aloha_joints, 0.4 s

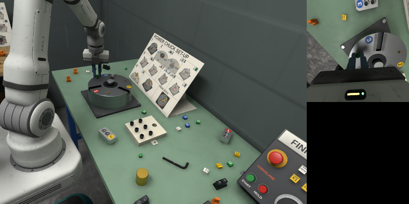R joints -39 17 118 0 45 -19, 401 280 976, 0 0 -100, 85 -52 0, 13. Torso joints 493. Base. Camera 29 -556 1474, 55 60 -58, 79 -61 12
[-0.689, 0.296, 2.062, 0.000, 0.781, -0.333, 0.12, 0.493, 0.000, 0.000, 0.000]

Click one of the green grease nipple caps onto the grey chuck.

[-0.688, 0.313, 2.070, 0.000, 0.756, -0.333, 0.00, 0.493, 0.000, 0.000, 0.000]
